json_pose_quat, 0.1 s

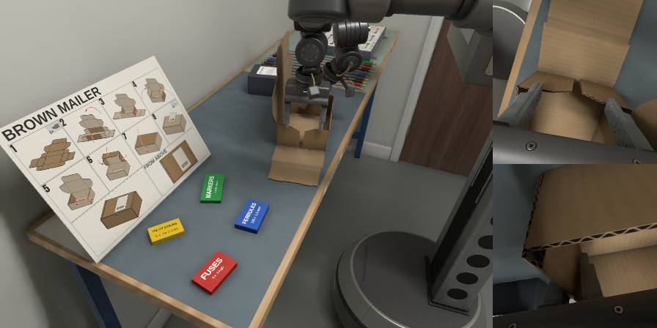R 505 -50 43, 54 -3 -84, -5 100 -7, 13. L 466 159 86, 0 1 -100, 100 9 0, 81. Base. Camera 339 984 566, 27 -75 -60, -94 -33 -1
{"right": {"position": [0.505, -0.050, 0.043], "rotation": [0.283, -0.032, 0.958, -0.027], "gripper": 0.013}, "left": {"position": [0.466, 0.159, 0.086], "rotation": [0.003, -0.673, -0.739, -0.001], "gripper": 0.081}, "base": [0.000, 0.000, 0.000]}

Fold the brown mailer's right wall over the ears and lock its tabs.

{"right": {"position": [0.508, -0.050, 0.034], "rotation": [0.285, -0.031, 0.958, -0.022], "gripper": 0.009}, "left": {"position": [0.466, 0.159, 0.075], "rotation": [0.003, -0.673, -0.740, -0.001], "gripper": 0.082}}
